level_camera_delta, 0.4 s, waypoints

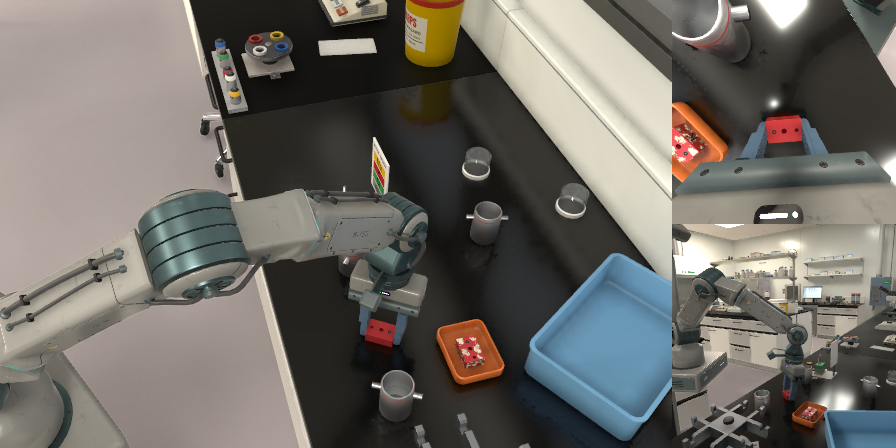R 68 920 642, -6 99 -14, -95 -2 32, 45. Camera 937, 0 72 69, 100 1 0

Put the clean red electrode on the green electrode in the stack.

R496429520501457499490
